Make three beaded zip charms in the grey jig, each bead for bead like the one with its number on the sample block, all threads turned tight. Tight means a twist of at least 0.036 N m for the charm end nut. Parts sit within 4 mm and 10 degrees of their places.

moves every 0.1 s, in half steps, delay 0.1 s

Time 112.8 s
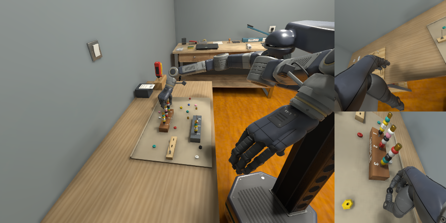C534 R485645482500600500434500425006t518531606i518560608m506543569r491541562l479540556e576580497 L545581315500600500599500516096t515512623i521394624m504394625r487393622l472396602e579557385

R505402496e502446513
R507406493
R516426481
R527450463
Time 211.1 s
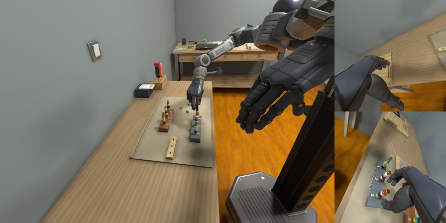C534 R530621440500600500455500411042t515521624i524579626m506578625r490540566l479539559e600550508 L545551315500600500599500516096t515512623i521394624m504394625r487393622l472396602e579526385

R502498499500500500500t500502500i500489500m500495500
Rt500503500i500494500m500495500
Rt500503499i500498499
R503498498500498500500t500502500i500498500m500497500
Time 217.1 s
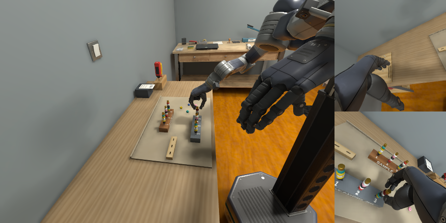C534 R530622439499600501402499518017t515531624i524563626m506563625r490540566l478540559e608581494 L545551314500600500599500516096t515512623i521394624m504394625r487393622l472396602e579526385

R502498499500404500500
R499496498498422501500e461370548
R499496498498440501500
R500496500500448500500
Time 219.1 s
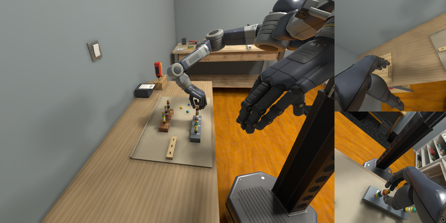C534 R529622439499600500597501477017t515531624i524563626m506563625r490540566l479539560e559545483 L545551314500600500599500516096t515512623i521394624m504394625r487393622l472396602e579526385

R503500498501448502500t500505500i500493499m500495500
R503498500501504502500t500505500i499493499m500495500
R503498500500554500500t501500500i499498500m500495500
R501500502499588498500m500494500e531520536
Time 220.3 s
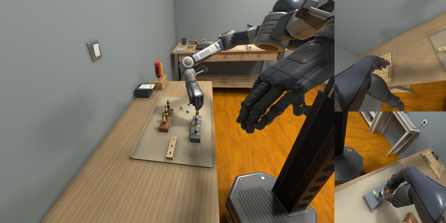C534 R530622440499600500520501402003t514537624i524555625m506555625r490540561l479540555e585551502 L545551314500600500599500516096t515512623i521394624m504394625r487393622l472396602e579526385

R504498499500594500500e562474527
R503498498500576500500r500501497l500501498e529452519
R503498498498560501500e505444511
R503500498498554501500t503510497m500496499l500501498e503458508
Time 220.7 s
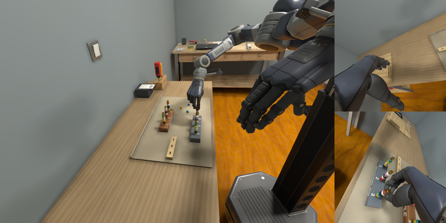C534 R530622440499600501453500412003t514538624i524555625m506555625r491540559l479540553e598545509 L545551315500600500599500516096t515512623i521394624m504394625r487393622l472396602e579526385

R505498496499552498500t503507498i498494498m501497499r499501499e515502504
R505498496499554498500l500501499e533554498
R503498498500558500500r499502499
R502498499501558502500t501509497
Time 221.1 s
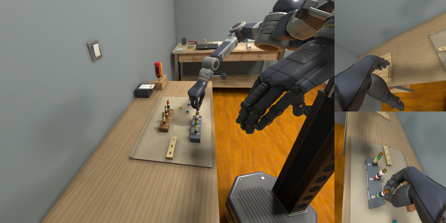C534 R530622440500600500422500438004t515537625i524556626m506555625r490542557l479541551e602545510 L545551314500600500599500516096t515512623i521394624m504394625r487393622l472396602e579526385

R500498497500566500500t501511496i498493497
R500498497500586500500t501512496i498492497m499496498
R500498497500604500500t502512496
R500498497500610500500e465618404
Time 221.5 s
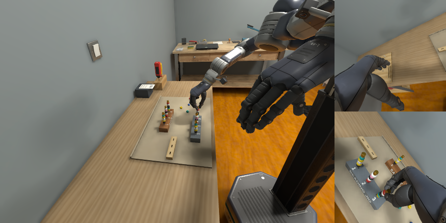C534 R530622439499600499401499486003t514537624i524556625m506555625r490543556l478541551e610569502 L545551315500600500599500516096t515512623i521394624m504394625r487393622l472396602e579526385

R500498497502608499500
R502500499502598499500
R506504498500578497500t501507498i499495498m500498499e450546420
R509504499500548497500t500501500i500499500m500499500
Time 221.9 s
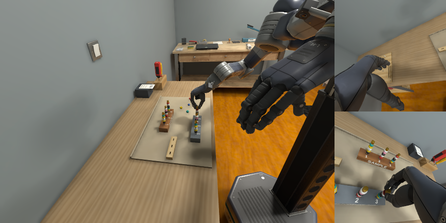C534 R529621439498600499421499561003t514537624i524556626m506555625r490543556l478541551e602591481 L545551314500600500599500516096t515512623i521394624m504394625r487393622l472396602e579526385

R506502498502522499500t500499500i500501500m500501500
Rt500498500i500503500m500503500
Rt500497500i500504500m500504500
Rt501495500i500506500m500505500r500499501l500499501
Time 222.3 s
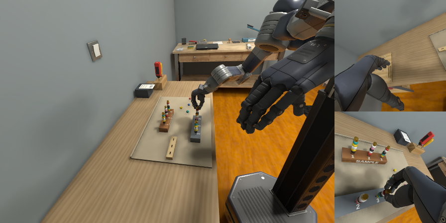C534 R530622439498600500437499577007t514535625i524557626m506556625r490543556l478541551e598594474 L545551314500600500599500516096t515512623i521394624m504394625r487393622l472396602e579526385

Rt501496500m500505500r500498504l501498503
Rt501498500r500499503l500498505
Rr500499507
R503498500500488497500l500500502
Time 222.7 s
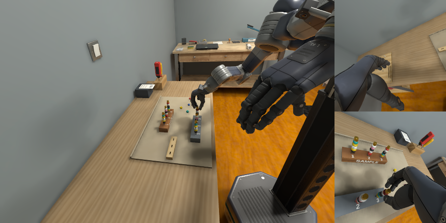C534 R530622439499600500437499577017t514531625i524563626m506562625r490541559l478539554e597594474 L545551314500600500599500516096t515512623i521394624m504394625r487393622l472396602e579526385

R503498500500472497500i499499500r500499505l501500502
R500498500502442499500r500500502e530472555
R500498500500414500500r500500502l501500502
R504498502499400498500r500500501l500500502e554426594
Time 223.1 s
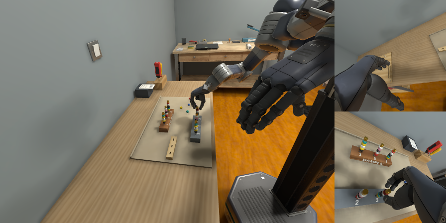C534 R530622439500600501420500560017t515531625i523563626m506563625r490540565l479539557e601591481 L545551314500600500599500516096t515512623i521394624m504394625r487393622l472396602e579526385

R506498501500398500500
R504500499500398500500e525390586
R503500498497400500500
R502498499497412500500l501500501
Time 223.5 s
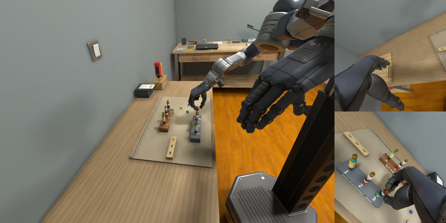C534 R531622439501600502401501488017t515531625i523562626m506563625r490540566l478539559e610572500 L545551315500600500599500516096t515512623i521394624m504394625r487393622l472396602e579526385

R500494500498428501500
R498496501498438501500
R498496501498442501500
R497496500498442501500
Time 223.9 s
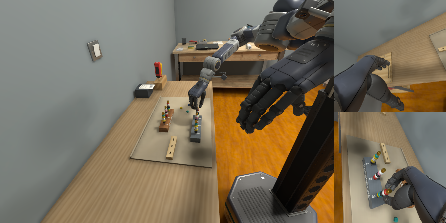C534 R531622440501600501424502435017t515531625i523562626m506563625r490540566l479539560e602547509 L545551314500600500599500516096t515512623i521394624m504394625r487393622l472396602e579526385

R500498497500440500500e487538489
R502498496497436500500
R503498498497422500500
R500498497500406500500
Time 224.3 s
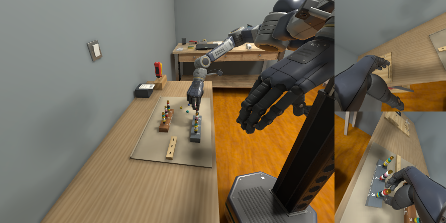C534 R530622440501600501461501408017t515531625i523562626m506563625r490540566l479539560e598550508 L545551314500600500599500516096t515512623i521394624m504394625r487393622l472396602e579526385

R499498496500398500500
R500498497500396500500e404492456
R500498497500396500500
R502498499500396500500e408482441
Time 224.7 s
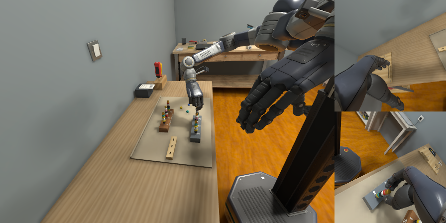C534 R529622440500600500534500406017t515531625i523562626m506563625r490540566l479539560e581553500 L545551314500600500599500516096t515512623i521394624m504394625r487393622l472396602e579526385

R503500498500398500500e413472437
R503500498500398500500
R500498497500398500500e433476435
R500498497501398502500t500504500i500496500m501497501
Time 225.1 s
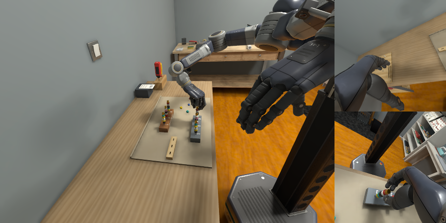C534 R529622440501600500591499458017t515531625i523562626m506563625r490540566l479539560e563548487 L545551314500600500599500516096t515512623i521394624m504394625r487393622l472396602e579526385

R503498498501408502500t500506500i500494500m501496501e460480452
R505498496500426500500i500494500m500495500
R503500498500476500500t500505500i500493500m500494500
R502500499500532500500t500500499i500498499m500494499e505506506
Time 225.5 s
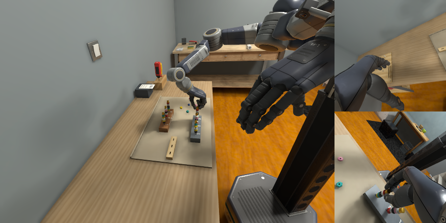C534 R529622439500600500597500525008t515535625i523558626m507559626r490540566l479539560e555544477 L545551314500600500599500516096t515512623i521394624m504394625r487393622l472396602e579526385

R501500502500574500500t501502499i500497499m500499499
R501498502501598502500t501508497i499496498m500499498r500500499l500500499e539520546
R504498502500608500500t502513496i499495498m499497498r500500497l500500497
R504498502500610500500t502514496i499494498m499495498e566520563
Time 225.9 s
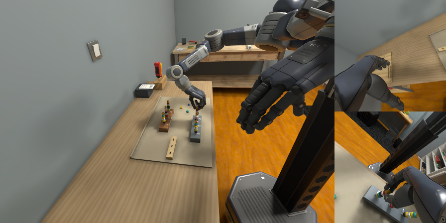C534 R529622439500600501598500479006t514535624i524555626m507557625r490540566l479539560e560546483 L545551314500600500599500516096t515512623i521394624m504394625r487393622l472396602e579526385

R504498499500608500500t502510497r500500497l501500497
R504496499501608502500t503511497r500500497l501501497e585514562
R504498499501608502500i498493498m500494498
R504498499500608500500r500500497l500501498e595506549
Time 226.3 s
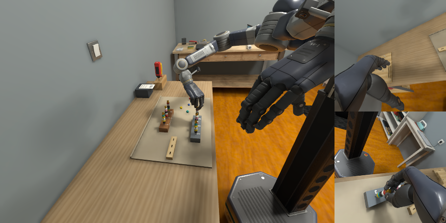C534 R529622440500600501550501413003t514538624i524555626m506557625r490540562l479539556e576551497 L545551315500600500599500516096t515512623i521394624m504394625r487393622l472396602e579526385

R504498499498606501500r500501497l500500498
R504498499501600502500e574480533
R505498496501586502500m500495497r500501497l500501498e545460524
R503498498501568502500e516446515
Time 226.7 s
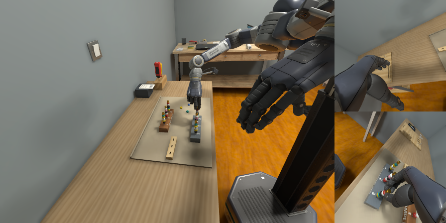C534 R530622440501600501481501402003t514537624i524555626m506556625r490541559l479540553e595550507 L545551315500600500599500516096t515512623i521394624m504394625r487393622l472396602e579526385

R503498498500558500500
R503498498500556500500r500501499l500501499e511486505
R505498496500556500500e530540500
R503498498498558501500
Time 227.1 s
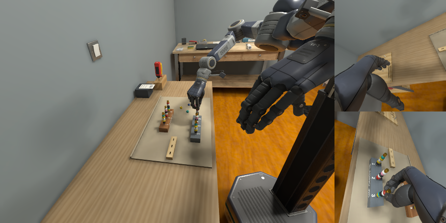C534 R530622440501600501431502428003t515537624i524555626m506556625r490541557l478541552e599541509 L545551314500600500599500516096t515512623i521394624m504394625r487393622l472396602e579526385

R502498499501560502500i498493497r499501499
R500498497503564500500
R499500498503582500500
R499498498501602502500
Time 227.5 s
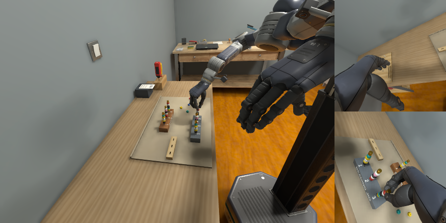C534 R531622439501600500406501466003t514537624i524555626m506556625r490543556l478542551e607559506 L545551315500600500599500516096t515512623i521394624m504394625r487393622l472396602e579526385

R500498497501610502500
R500498497503608500500e445598404
R502500499502600499500
R503502498502584499500t502508498i499495499m500497499e443550418
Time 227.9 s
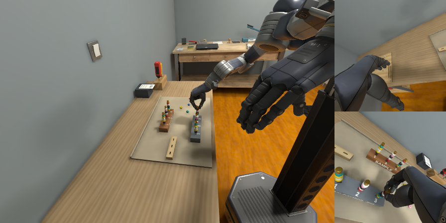C534 R530622439500600500410500543003t514537624i524555626m506556625r489543556l478542551e603585488 L545551314500600500599500516096t515512623i521394624m504394625r487393622l472396602e579526385

R506502498503554498500t500502500i500499500m500499500
R506500498503524498500t500499500i500501500m500501500
R504500499502508499500t500498500i500502500m500502500
Rt500497499i500504499m500503499
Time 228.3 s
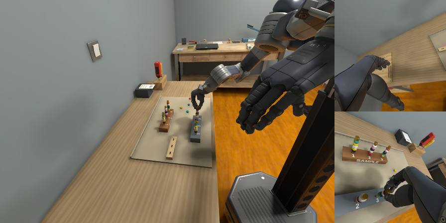C534 R530622439500600500436500577006t514536625i524555626m506557625r489543556l478542551e595592476 L545551314500600500599500516096t515512623i521394624m504394625r487393622l472396602e579526385

Rt501496500i500505500m500504500r500500501
Rt501496500i500506500m500505500r500498503l500500503
Rt501498500m500503500r500498506l501498505
Rm500501500r500499504l501498506
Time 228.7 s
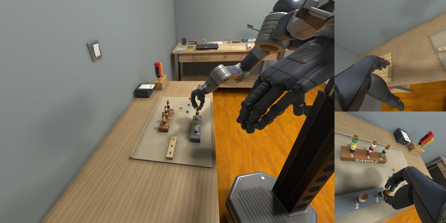C534 R530622439500600501437500578014t515532624i524561626m506561625r490542557l478542552e595592476 L545551314500600500599500516096t515512623i521394624m504394625r487393622l472396602e579526385

Rl500499503
Rr500500502l500500502
R502500499500490503500l500500502
R503500498500474503500r500500502
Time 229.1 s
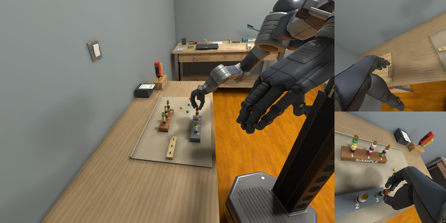C534 R530622439500600501437500578016t515531624i524563626m506563625r490541562l478540557e595592476 L545551314500600500599500516096t515512623i521394624m504394625r487393622l472396602e579526385

R503498500500446503500r500500502e537472555
R503498500501416502500r500500502
R506498501502400499500r500500502l501499501e553420597
R506498501500396500500
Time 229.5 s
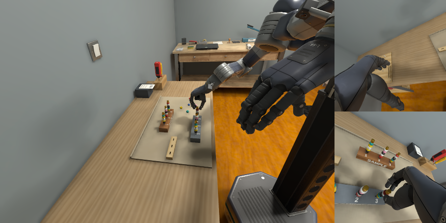C534 R530622439499600501411498546016t515531624i524563626m506562625r490541564l478540559e603586487 L545551314500600500599500516096t515512623i521394624m504394625r487393622l472396602e579526385

R504500499500398500500e527382584
R503500498500400500500
R502496499500416500500
R498496501498438501500
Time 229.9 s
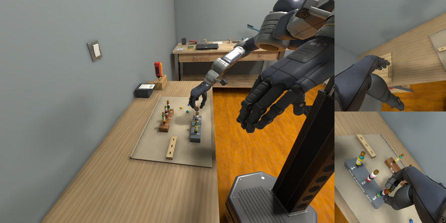C534 R531623439499600501402500480017t515531624i524563626m506562625r490541566l479539560e608561506 L545551315500600500599500516096t515512623i521394624m504394625r487393622l472396602e579526385

R499496498497450500500
R500496500500454500500e452418502
R498496501501454502500e472458498
R500498500500452500500e493510497
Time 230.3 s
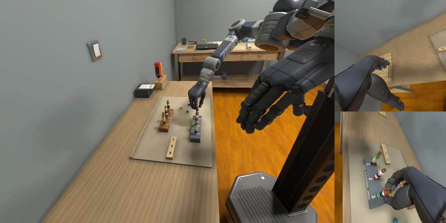C534 R531622440499600501422500437017t515531624i524563626m506562625r490541566l479539560e598539510 L545551314500600500599500516096t515512623i521394624m504394625r487393622l472396602e579526385

R500498497500448500500e509556496
R502498496498446501500e510576490
R503498498500442500500
R502498499502422499500
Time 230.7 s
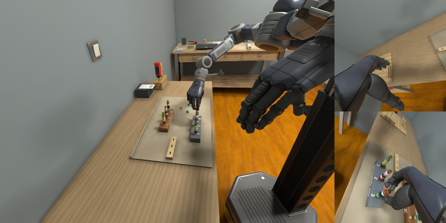C534 R530622440499600500455500411017t515531624i524563626m506562625r490541566l479539560e599547508 L545551315500600500599500516096t515512623i521394624m504394625r487393622l472396602e579526385

R500498497501404502500
R499498496501398502500e413508462
R500500497502396499500
R502498499502396499500e404486446
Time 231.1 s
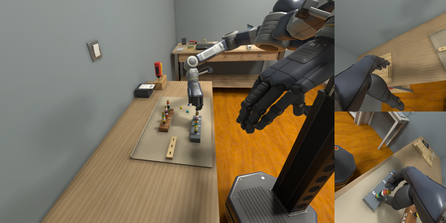C534 R530622440499600500520500402017t515531624i524563626m506562625r490541566l479539560e586552502 L545551314500600500599500516096t515512623i521394624m504394625r487393622l472396602e579526385

R503498498501398502500
R503500498503398500500e415472438
R502500496503396500500e420464434
R500498497503398500500
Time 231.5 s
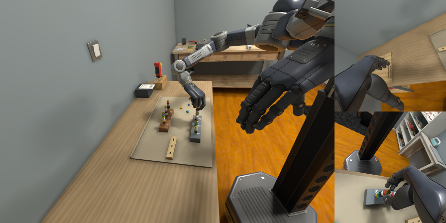C534 R530622440499600500584501446017t515531624i524563626m506562625r490541566l479539560e566549490 L545551314500600500599500516096t515512623i521394624m504394625r487393622l472396602e579526385

R500498497503402500500t500504500i500493499m500496500e452480444
R502498496500412500500
R505498496500438500500t500504500i500494500m500495500e474482467
R503500500500494500500t500504500i500495500m500495500
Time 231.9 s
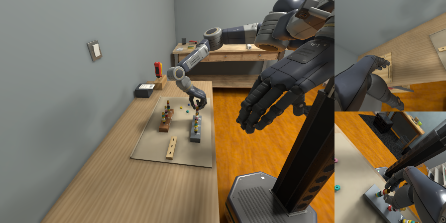C534 R529622439499600500600501509012t515533624i524560625m506561625r490541566l479539560e555544478 L545551314500600500599500516096t515512623i521394624m504394625r487393622l472396602e579526385

R503498500500546500500t500499500i499501500m500495500
R503500500500582500500m500495500e531522536
R501500502500602500500t501504499i499497499m500500499
R501498502498608501500t501510498i499493499m500500499r500500499l500500499e559520561
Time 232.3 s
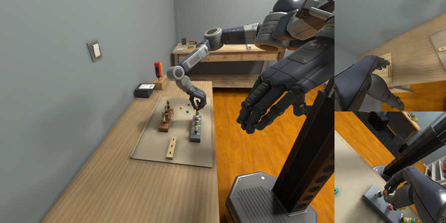C534 R529622439499600500600501502007t515534625i524557626m506555626r490541566l479539560e558545481 L545551314500600500599500516096t515512623i521394624m504394625r487393622l472396602e579526385

R504498502498608501500t501513497i499492498m500497498r500500497l500500497
R506498501498608501500t502512496i499492497l501500497e583516566
R504498499498608501500i498491497m500496498r500500497
R504498499497608500500r500500497l501501498e593510553
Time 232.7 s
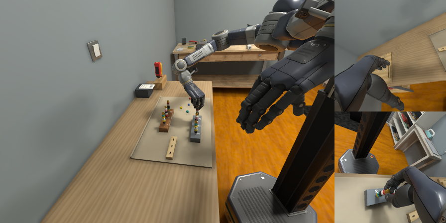C534 R529622440499600501570501428003t513537624i524556626m506554624r490540564l479539558e573549496 L545551315500600500599500516096t515512623i521394624m504394625r487393622l472396602e579526385

R503498498498608501500t504510497i498491497l501500498
R504498499500604500500r500500497l500500498e584490538
R506498498500596500500t504511497l500500498
R503498498498578501500r500501497l500500498e534456520
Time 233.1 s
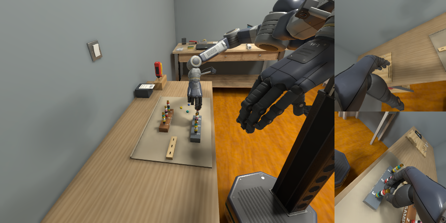C534 R530622440499600501485501401002t513537624i525556626m506553624r490540560l479539555e593549506 L545551315500600500599500516096t515512623i521394624m504394625r487393622l472396602e579526385

R503498498498560501500e507440513
R503498498500550500500t505511497i497491497r500501498l500501498
R505498496500548500500t505509497m500499500r500501498e498476501
R506498495500550500500t505507498i498492497m499500500e527534503
